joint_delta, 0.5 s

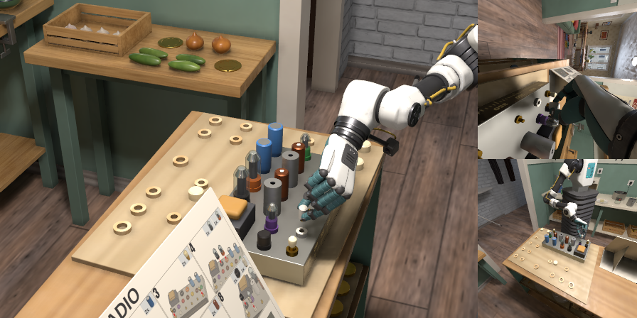R joints -18 35 120 37 -43 -64, 425 -328 119, 62 -33 -71, 45 89 -2, 4, tips 16 33 125, 16 59 126, 7 45 63, -10 43 56, -22 42 51. Torso joints 458. Base. Camera 1129 445 882, -49 -69 -53, -81 58 0

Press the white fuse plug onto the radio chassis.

R499516476559525491496t500509498i500491498m500500500r500500500l500500500 B500500500
